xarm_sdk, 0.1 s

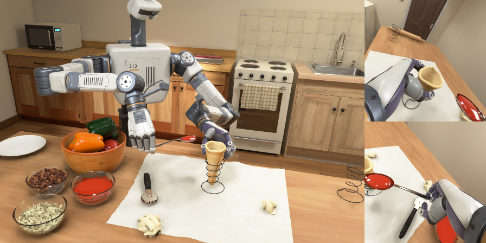R 666 -101 164, -9 19 -98, 99 -10 -11, 2, tips 18 34 106, 18 60 108, 6 44 75, -10 40 66, -22 39 60. L 687 116 136, 75 -51 -43, -56 -83 0, 59, tips 15 -10 124, 24 -83 126, 6 -83 125, -10 -41 63, -21 -39 57. Base. Camera 1497 -317 609, -87 33 -37, 34 94 3
right.set_servo_cartesian([665.6, -101.0, 164.5, -173.6, -10.5, 83.2])
right.set_gripper_position(21)
right.move_thumb(17.7, 34.3, 106.3)
right.move_index(18.1, 59.7, 108.2)
right.move_middle(6.3, 43.6, 74.6)
right.move_ring(-10.0, 39.8, 66.4)
right.move_little(-21.6, 38.9, 59.5)
left.set_servo_cartesian([687.3, 115.9, 135.7, 180.0, -64.8, -34.3])
left.set_gripper_position(519)
left.move_thumb(14.8, -9.7, 124.4)
left.move_index(23.6, -83.5, 125.6)
left.move_middle(6.1, -83.2, 125.0)
left.move_ring(-9.7, -40.9, 62.6)
left.move_little(-21.0, -39.4, 56.7)
base.move(0.0, 0.0, 0.0)

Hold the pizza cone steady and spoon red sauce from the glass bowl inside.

right.set_servo_cartesian([673.1, -60.5, 160.5, -173.6, -10.5, 83.7])
right.set_gripper_position(13)
right.move_thumb(17.8, 34.0, 106.6)
right.move_index(18.8, 57.9, 106.3)
right.move_middle(6.0, 43.8, 75.5)
right.move_ring(-10.1, 40.0, 65.6)
right.move_little(-21.3, 38.9, 60.1)
left.set_servo_cartesian([687.0, 115.8, 136.0, 180.0, -64.8, -34.4])
left.set_gripper_position(386)
left.move_thumb(15.8, -12.7, 124.4)
left.move_index(23.4, -80.6, 125.5)
left.move_middle(6.1, -83.4, 125.0)
left.move_ring(-9.7, -41.0, 62.6)
left.move_little(-20.6, -39.4, 56.8)
